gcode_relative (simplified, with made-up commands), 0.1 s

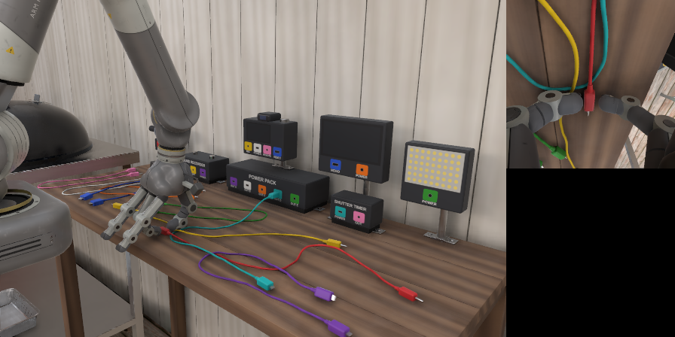R 388 -12 6, -7 14 -99, -100 -3 7, 18, tips 0 -22 157, 30 125 157, 0 20 160, -30 125 157. Base. Camera -116 -783 392, 70 67 -25, 69 -72 0

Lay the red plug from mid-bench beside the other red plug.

G91 G1 X0.0 Y0.0 Z0.0 A0.0 B0.0 C0.0 S18.6
